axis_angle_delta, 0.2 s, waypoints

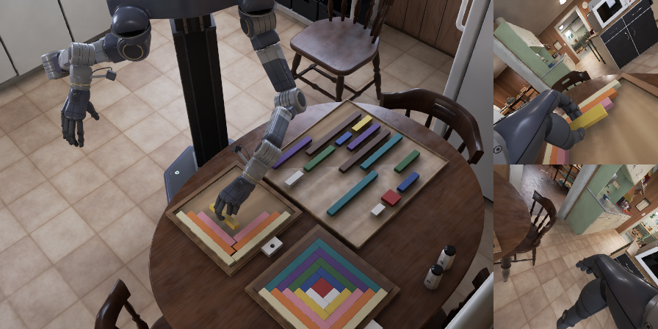R 332 -401 264, 0 0 -100, 88 -48 0, 96, tips 15 -12 123, 21 106 124, 4 106 125, -13 107 122, -28 104 102. L 606 -29 60, 19 -30 -93, -49 79 -35, 18, tips 15 -30 124, 23 -63 125, 7 -64 125, -10 -43 56, -22 -42 51. Base. Camera 1575 -97 1434, -64 10 -76, 21 98 -5

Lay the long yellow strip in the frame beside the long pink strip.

right position: 0.0 0.0 0.0
left position: 0.1 -0.1 -0.4; rotation: -0.34 -0.52 -0.79 0.7; gripper: 0.3; thumb: 0.2 -1.8 -0.6; index: -0.1 1.0 -0.3; middle: -0.1 0.8 -0.3; ring: 0.0 0.0 0.0; little: 0.1 0.1 0.1
base: 0.0 0.0 0.0
